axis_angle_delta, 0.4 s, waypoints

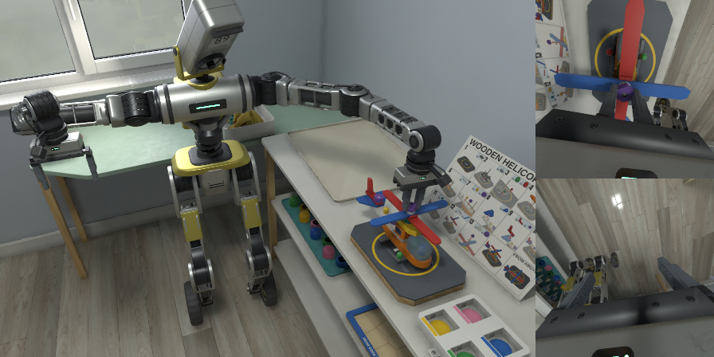R 330 -399 339, 0 0 -100, 0 -100 0, 110. L 551 478 199, 0 0 -100, -4 -100 0, 25. Base. Camera 1312 -118 917, -80 20 -57, 27 96 -4

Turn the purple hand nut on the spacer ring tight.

right position: 0.0 0.0 0.0
left rotation: 0.00 0.00 -1.00 50.4; gripper: 1.9
base: 0.0 0.0 0.0
